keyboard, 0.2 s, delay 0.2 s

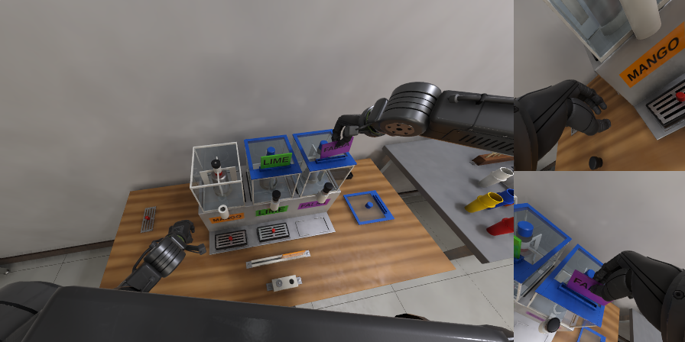R 230 341 370, -3 100 5, -12 -6 99, 0, tips 13 34 104, 19 45 105, 6 46 104, -9 36 47, -19 36 43. L -235 628 203, -2 100 5, 24 5 -97, 16, tips 13 -24 105, 20 -54 105, 5 -53 105, -8 -34 56, -18 -33 50. Base. Head 5 52. Camera 771, 0 79 62, 100 0 0

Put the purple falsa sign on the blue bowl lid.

R> f2 s2 L> x1
